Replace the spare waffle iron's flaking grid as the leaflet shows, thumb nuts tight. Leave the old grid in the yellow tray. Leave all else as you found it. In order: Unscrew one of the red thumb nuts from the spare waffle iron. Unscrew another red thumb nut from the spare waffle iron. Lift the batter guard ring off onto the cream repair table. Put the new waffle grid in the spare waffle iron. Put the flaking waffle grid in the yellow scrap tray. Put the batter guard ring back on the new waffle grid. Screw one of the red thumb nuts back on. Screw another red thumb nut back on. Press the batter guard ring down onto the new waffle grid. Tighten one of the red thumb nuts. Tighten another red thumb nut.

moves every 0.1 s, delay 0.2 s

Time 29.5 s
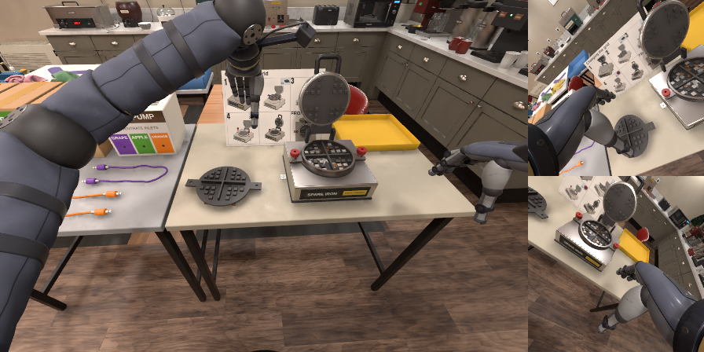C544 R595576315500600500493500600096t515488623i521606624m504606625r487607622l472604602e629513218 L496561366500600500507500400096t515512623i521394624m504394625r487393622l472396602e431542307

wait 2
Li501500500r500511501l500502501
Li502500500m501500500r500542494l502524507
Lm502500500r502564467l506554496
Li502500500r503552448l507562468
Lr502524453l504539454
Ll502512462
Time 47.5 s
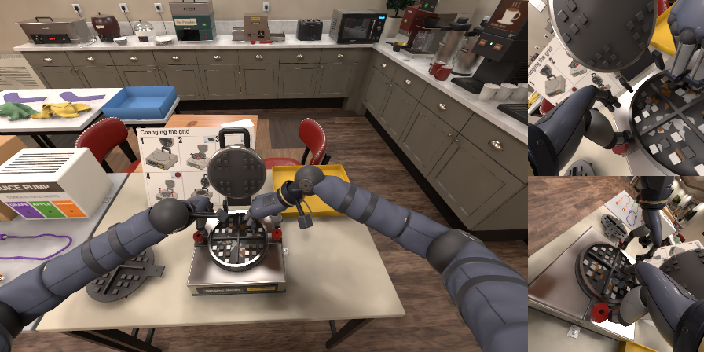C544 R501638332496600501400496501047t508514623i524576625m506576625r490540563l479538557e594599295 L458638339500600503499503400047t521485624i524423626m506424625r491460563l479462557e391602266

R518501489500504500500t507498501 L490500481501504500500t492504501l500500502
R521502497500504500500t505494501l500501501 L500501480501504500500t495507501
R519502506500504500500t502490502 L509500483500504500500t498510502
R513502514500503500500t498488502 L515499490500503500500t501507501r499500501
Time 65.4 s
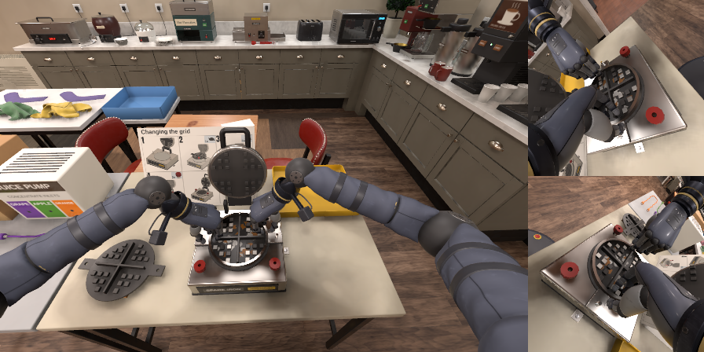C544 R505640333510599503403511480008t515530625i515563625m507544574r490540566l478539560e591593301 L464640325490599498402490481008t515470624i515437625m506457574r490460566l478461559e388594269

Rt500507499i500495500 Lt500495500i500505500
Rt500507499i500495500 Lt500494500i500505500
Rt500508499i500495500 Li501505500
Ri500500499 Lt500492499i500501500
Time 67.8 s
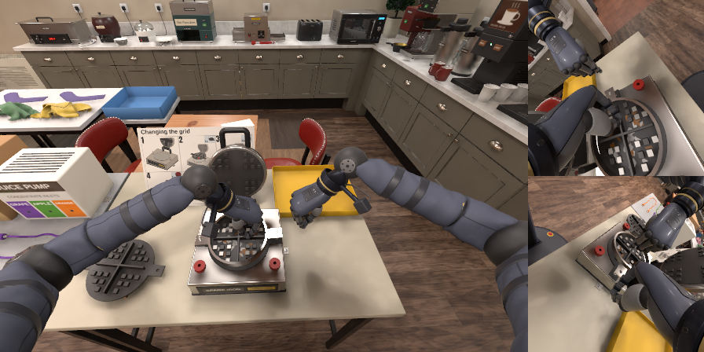C544 R535631332510599503402510481000t511546622i517552625m507545563r490542556l478542551e614584289 L494630324490599498402489481000t513455622i519448625m506455563r490458556l478458551e407597286

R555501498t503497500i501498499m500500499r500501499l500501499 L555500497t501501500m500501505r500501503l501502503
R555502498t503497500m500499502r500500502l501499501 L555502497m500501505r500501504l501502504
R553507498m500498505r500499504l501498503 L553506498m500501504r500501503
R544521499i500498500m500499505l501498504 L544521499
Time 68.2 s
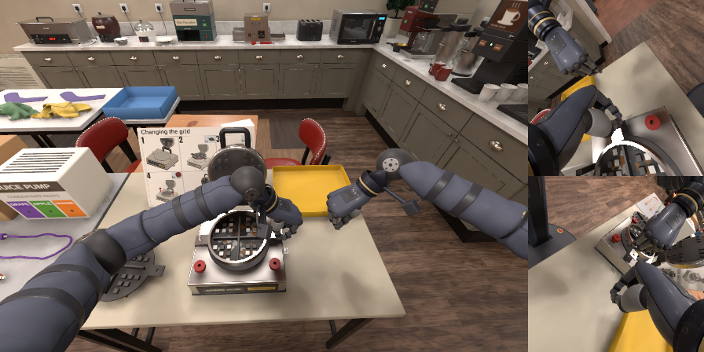C544 R560631332510599503402510480000t512543623i518552626m507546561r490543555l478543550e626579277 L519631323489599498402489481000t513458623i518447625m506455563r490458557l478459552e428598295

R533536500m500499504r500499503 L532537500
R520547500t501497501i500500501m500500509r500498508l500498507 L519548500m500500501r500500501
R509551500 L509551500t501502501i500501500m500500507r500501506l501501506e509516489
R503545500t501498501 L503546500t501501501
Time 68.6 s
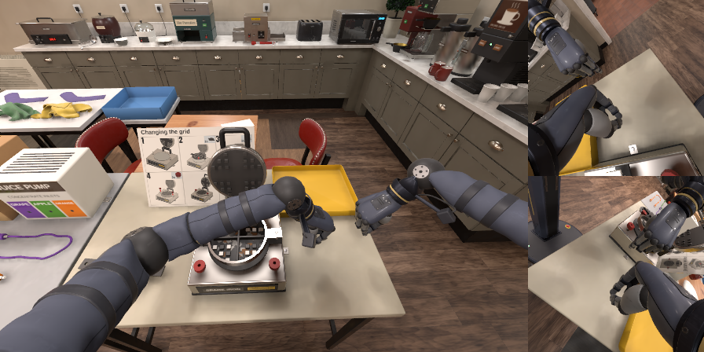C544 R580640331510600503402510480000t513541622i517552626m507544566r490542559l479541554e631577269 L538640322489599497403489481000t513459623i518447625m506456567r490459560l478460554e445601296

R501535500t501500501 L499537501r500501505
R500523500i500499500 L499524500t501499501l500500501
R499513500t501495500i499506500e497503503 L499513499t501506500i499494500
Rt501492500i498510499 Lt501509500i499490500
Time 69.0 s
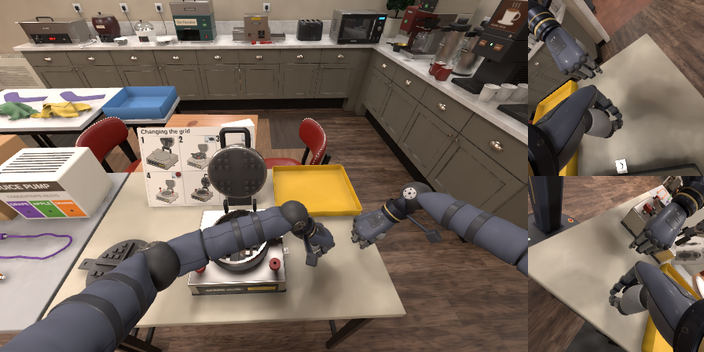C544 R583659331510599502402510480000t514538624i517553626m507544574r490540566l478539559e628585269 L541659323490599498402489481000t514460624i517447626m506456574r490460565l479461560e449607291

R499499500 Lt501508500i498491500
R500497499t500496501 L500498500
R500495500 L500495500
R500486500 L500486500
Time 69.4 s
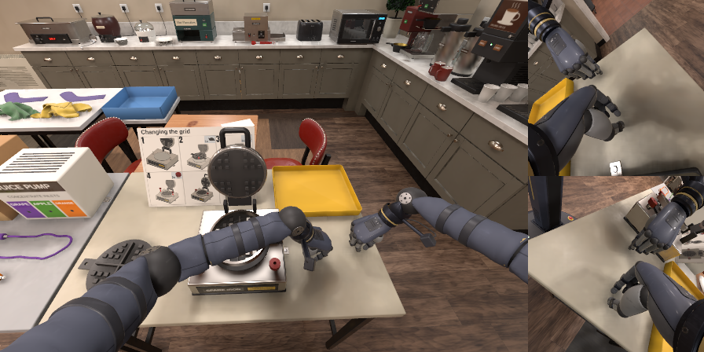C544 R583663331510599503402510480004t515532624i516559626m507544574r490540566l478539560e627586270 L541663322490599498402490481005t515467624i516440626m506456574r490460566l479461560e449608290

R500477500 L499478500
R500474500 L499475500
R500478499 L500477500
R500488499 L500487500
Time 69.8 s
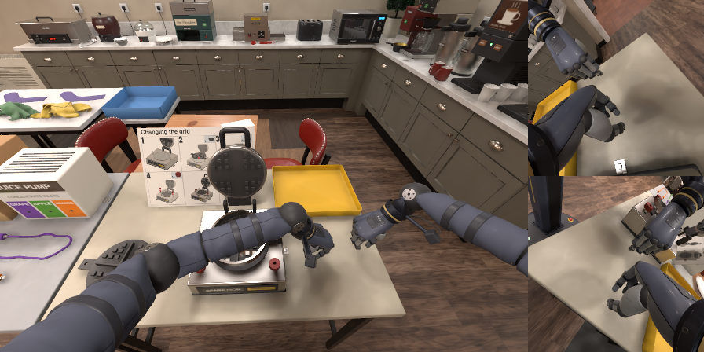C544 R583657331510599503402510480007t515531625i515562625m507544574r490540566l478539560e629583269 L541657322490599498402490481007t515469624i516438626m506456574r490460566l479461560e448607291

L500496500
hold
hold
hold
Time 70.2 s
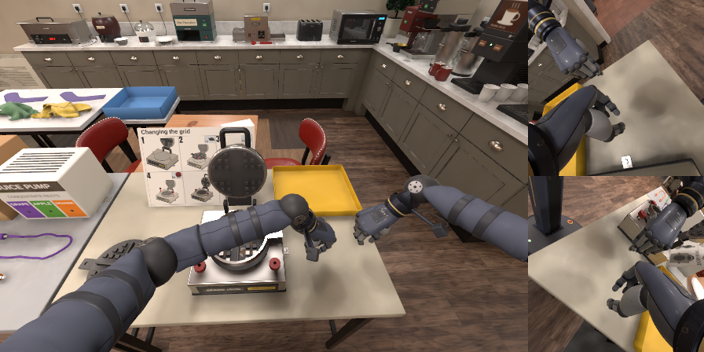C544 R583651331510599503403510480007t515531625i515562625m507544574r490540566l478539560e630581269 L541651323490599498402490480007t515469624i516438626m506456574r490460566l479461560e448605293

R499497500 L500498500i500499500
R498485500 L498486500t500501500
R496470501 L495471500
R492455501 L491455500
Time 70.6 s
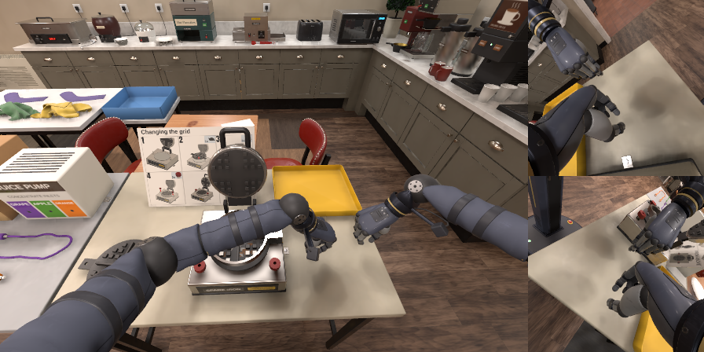C544 R582650331510599502402510480007t515531625i515562625m507544574r490540566l478539560e630581269 L541650322490599498402490481007t515469624i516438626m506456574r490460566l479461560e448605293

R486447500 L486446500
R470455500e497491512 L470456500
R453471501499500500500e489500522 L453471501
R442486502e482508528 L442486503
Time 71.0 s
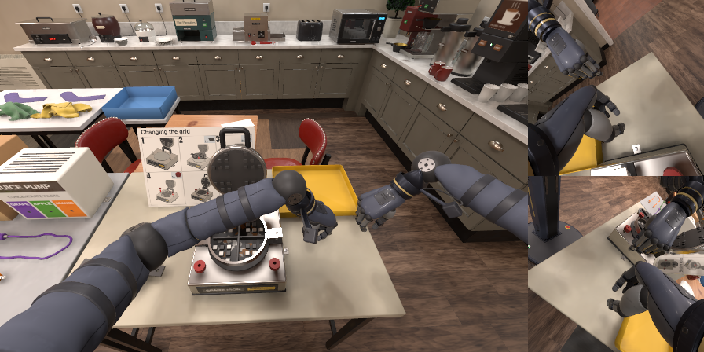C544 R577630332510599503402510481007t515531625i515562625m507544574r490540566l478539560e632576269 L536630323490600498402490481008t515470624i516438626m506456574r490460566l479461560e444598297

R437496503 L437496503
R436500502 L437501502
R437499501 L437501501e447494479
R438499501 L437501501
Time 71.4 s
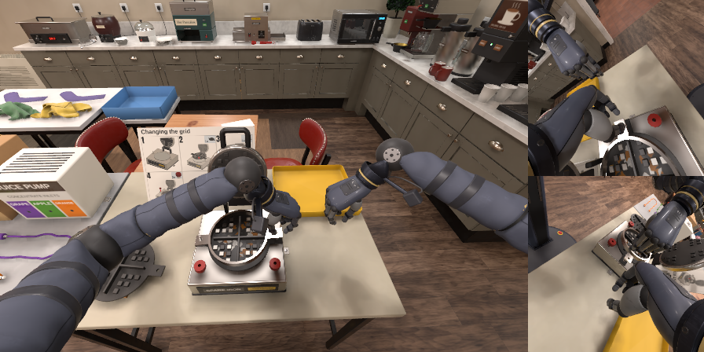C544 R552625332510599502403511480007t515531625i515562625m507544574r490540566l478539560e625578280 L511624323490600499402490480008t515470624i516438626m506456574r490460566l479461560e424596295

R438500501 L437501502
R438503501 L438504502
R441506502 L442506502
R454508501e466505519 L454508501499499501500
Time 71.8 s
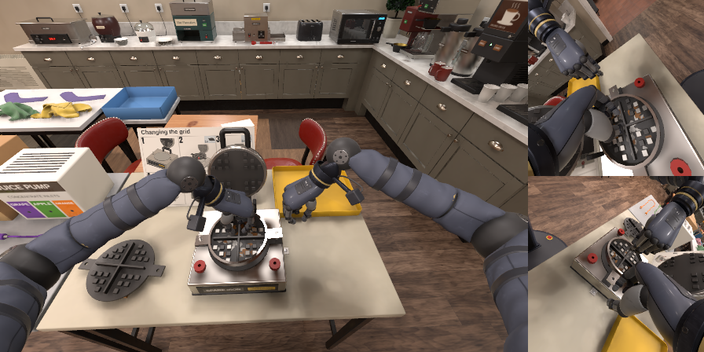C544 R524625333510599502403511480007t515531625i515562625m507544574r490540566l478539560e609584294 L483625324490600498402490480008t515470624i516438626m506456574r490460566l479461560e401594283

R470508500 L469508501
R486505501 L485505500500500501500
R495502500 L495502500
L499501500
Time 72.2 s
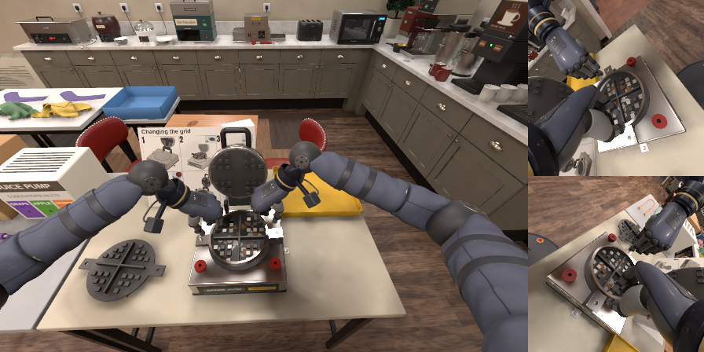C544 R506628333511599502403511480007t515531625i515562625m507544574r490540566l478539560e594587303 L465628324490599498403490480008t515470624i516438626m506456574r490460566l479461560e389591272

hold
R500500500500499500500
hold
hold
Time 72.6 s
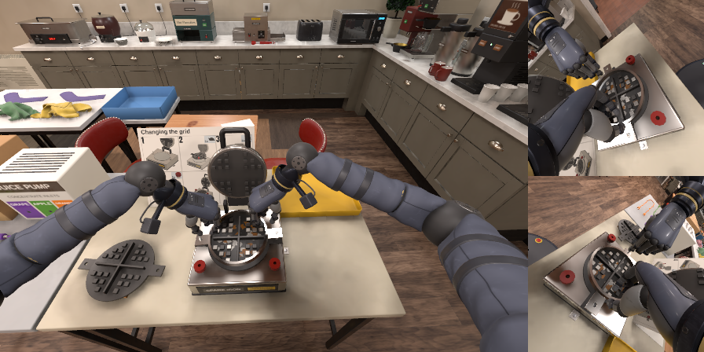C544 R505628333510599502403510480007t515531625i515562625m507544574r490540566l478539560e592587303 L464628324489599498403489480008t515470624i516438626m506456574r490460566l479461560e387591271

R499507501500500497500 L499510500500499497500
R498514502500500493500 L498520500500499494500
R497515502500499494500 L497522500500499494500
R497513501500499496500 L498519501500499495500
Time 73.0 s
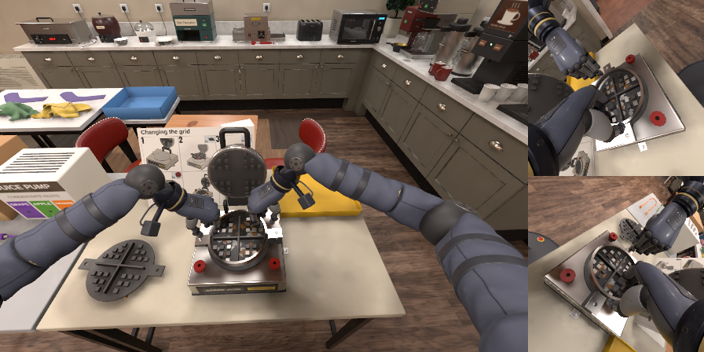C544 R504631333513599502403514479007t515531625i515562625m507544574r490540566l478539560e591587304 L463631324492600498403492479008t515470624i516438626m506456574r490460566l479461560e387592270

R500512500 L500516500
R501510500t500506500i500497501 L501512499t500496500i500505500
R501507500t500507500 L501508500t500495500
R500504500i500495500 L500505500i500506500
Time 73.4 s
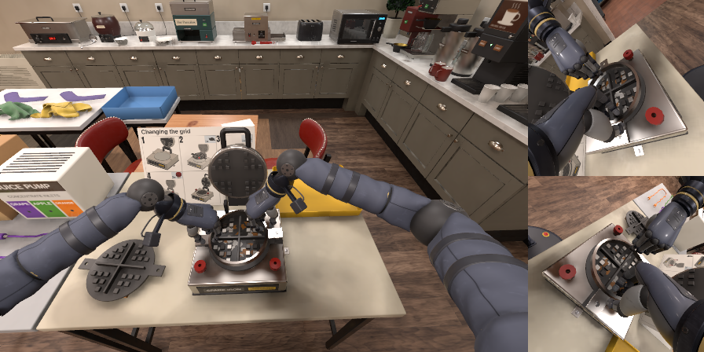C544 R504636334519598502404519479007t515531625i515562625m507544574r490540566l478539560e588588305 L463639324498600497402498478008t515470624i516438626m506456574r490460566l479461560e387595266

Rt500507499i501493499 L500503500t500495500i501506500
R500504500t500508499i501493500 Lt500495500i501506500
Rt501509499 Lt500494500i500501500
Rt501507498i501497499 Lt500493499i500500499
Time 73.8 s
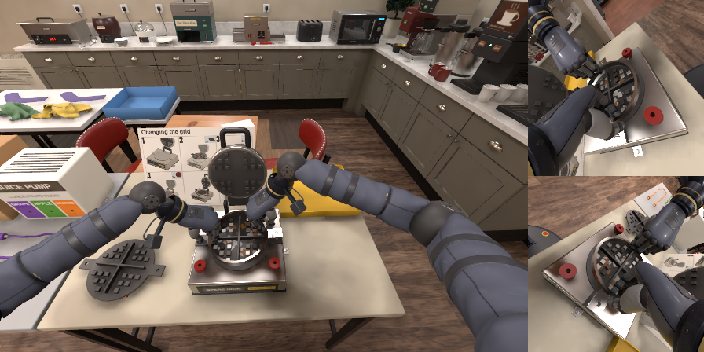C544 R504637334519598502404519479000t514535625i516556626m507544574r490540566l478539560e587589305 L463641325498600498402498478002t515466625i516443626m506456574r490460566l479461560e387596266

Rt502515495i502488495m500499498r500500498l501501498 Lt500492499
Rt503522490i504481490m500500497r500500497 Lt500494498i501507498
R501504500t503524489i504479489m500500497l501500497 L500501500t501487495i502516495m500500498r500500498l500500498
R502502500500500502500t503524490i504478490m500500497r500500497l501500497 L501498500500500501500t502480492i504524491m500500497r500500497
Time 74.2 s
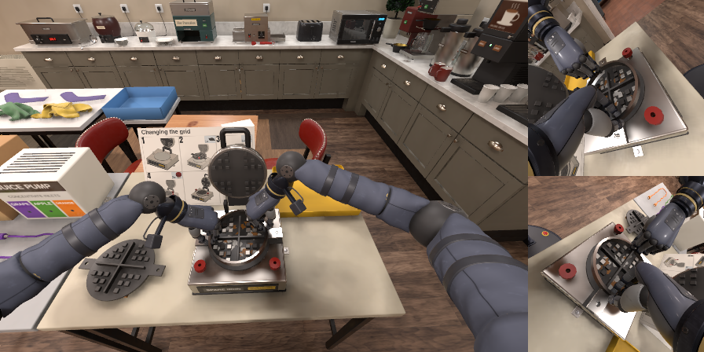C544 R504637334519598503404519479000t515539625i516554626m507544573r490540565l479539559e587589305 L463641325498600498402498478000t515462625i516443626m506456574r490460566l479461560e387596266

R502500500500500503500m500500497r500500497 L501494500500500503500t503478491i505525489m500500497l501500497
R502497499500500504500t502522491m500500497r500500497l500500498 L501490500500500504500t503478491m500500497r500500497
R502495499500500505500i504477489m500500497r500500497l500500498 L500488500500500504500m500500497r500500497l501499497
R502493500500500504500 L501487499500500504500m500500497
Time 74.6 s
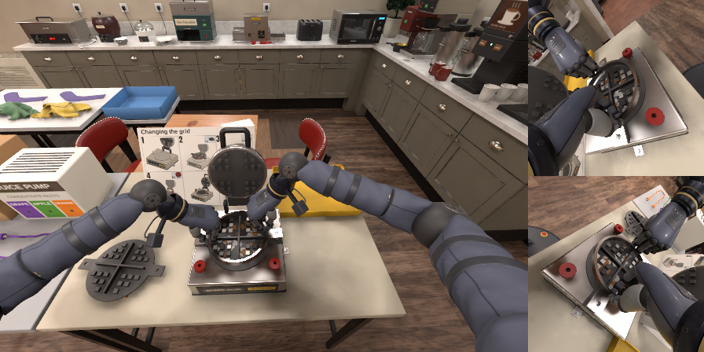C544 R504637334516599502404516479000t515541624i517554626m507544569r490540561l479540555e588589304 L464639324495600498403495478000t515460624i516447626m506456571r490460563l479461557e387595266

R502491500500500503500m500500497r500501497l500501498 L501486499500500503500m500500497r500500497l500500498
R501488500 L500486500m500500497l500500498
R500487500 L499487500m500500497r500499497l500500498
R500492500m500501498r499501499l500501499 L499492500
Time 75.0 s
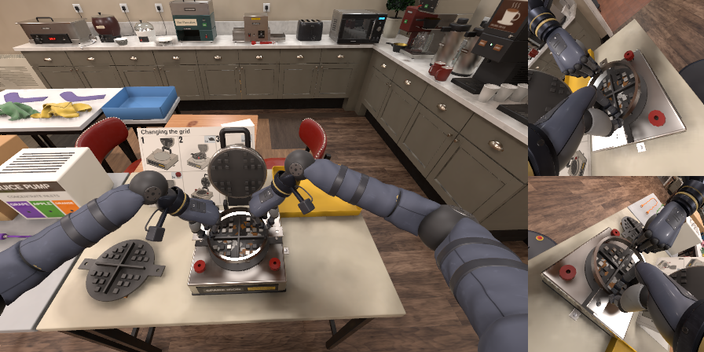C544 R505634334510599502403511479000t515540624i516554625m507544566r490540558l479540553e591590303 L464633324490600498403490478000t515460624i516447626m506456567r490460560l479460554e387593269

Lm500500497r500499498l500499498
R501500500
Rm500500499r500501499l500501499
R503500500 L502500499m500499499r500499499l500499499
R515500500 L514500499500501501500
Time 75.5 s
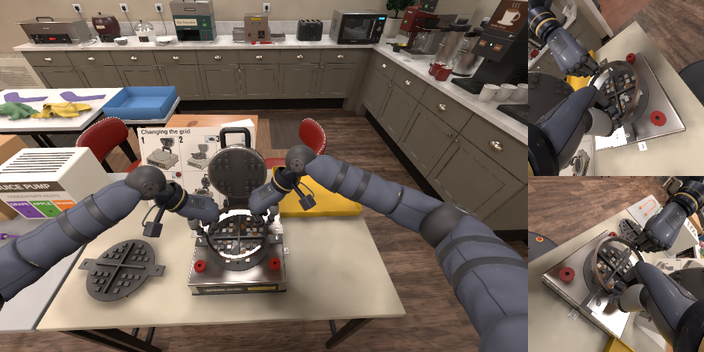C544 R505631334510599502403511479000t515540624i516554625m507545564r490541557l478541552e591589303 L464631325490600498403490478000t515460624i516447626m506456564r490459557l478459552e387592270

R529500499 L528499498
R544500498 L543499498r499498499
R554499498 L553499498
R558499497e541489475 L556500497
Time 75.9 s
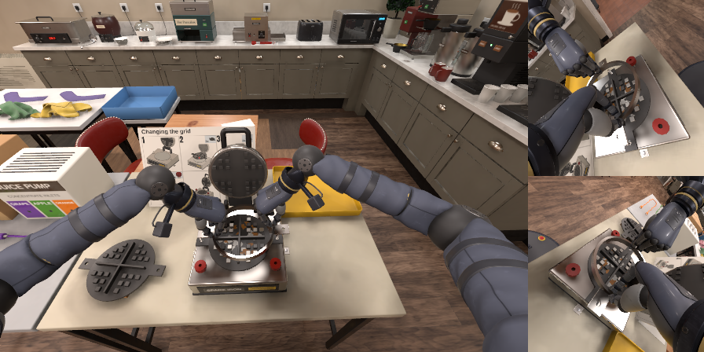C544 R511631334511599502403511479000t515540624i516554625m507545563r490542556l478542551e597588301 L470631324490599498403490479000t515460624i516447626m506455563r490458556l478458551e392594274

R557500497499501500500e539487473 L556500497e539506527
R556500498 L555499498
R556500498 L555499497500501499500
R557500497 L555500497
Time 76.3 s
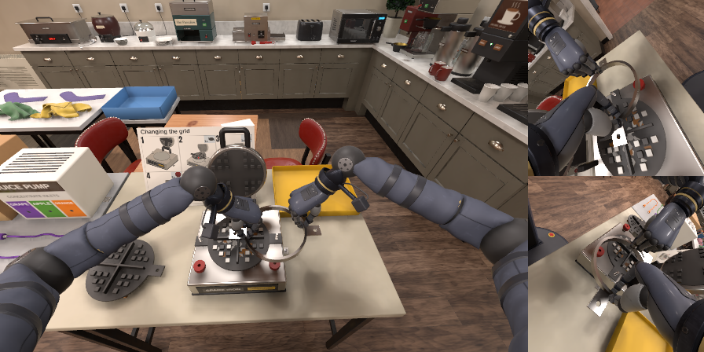C544 R535630333510599502403510480000t515540624i516554625m507545563r490542556l478542551e613584290 L494631323489599498403489479000t515460624i516447626m506455563r490457556l478458551e407597285

R557500497 L556500497
R557500498 L556501497
R555504498 L554505497
R546520498500501499500 L545519498
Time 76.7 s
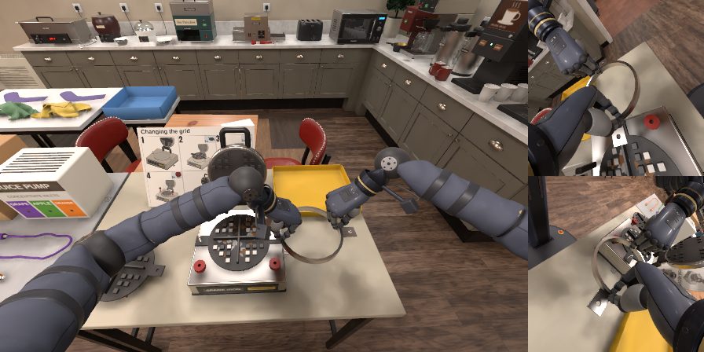C544 R559631332510600502403510480000t515541624i516554625m507545563r490542556l478542551e626579277 L518631323490599497403490480000t515460624i516446626m506455563r490457556l478458551e427599294

R535536499 L534535499
R522546500e499508496 L521548499
R512550501e495513501 L510552500
R505546500e493515503 L503547500
